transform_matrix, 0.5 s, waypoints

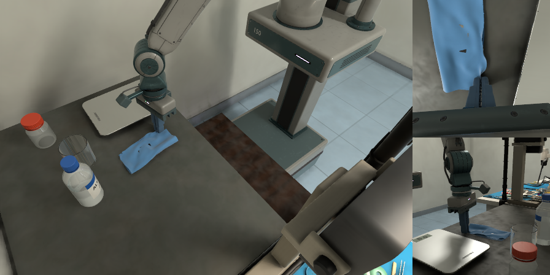R 632 22 13, 5 5 -100, 20 -98 -4, 2. Camera 839 506 588, -40 -50 -77, -80 60 2
matrix: 0.979 0.195 0.052 0.632 0.193 -0.980 0.048 0.022 0.061 -0.037 -0.997 0.013; gripper: 0.002

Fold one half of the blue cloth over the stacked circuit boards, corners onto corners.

matrix: 0.984 0.169 0.053 0.627 0.165 -0.984 0.069 0.035 0.064 -0.060 -0.996 0.037; gripper: 0.003
